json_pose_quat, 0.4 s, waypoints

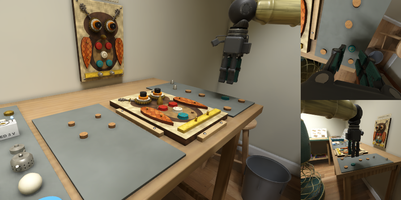R 568 -464 874, 0 1 -100, 10 -99 -1, 39. Camera 288 202 1008, 69 -64 -34, -67 -74 3
{"arm": {"position": [0.568, -0.464, 0.874], "rotation": [0.006, -0.999, -0.052, -0.003], "gripper": 0.039}}

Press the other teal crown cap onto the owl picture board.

{"arm": {"position": [0.567, -0.467, 0.850], "rotation": [0.001, -0.996, -0.085, 0.001]}}
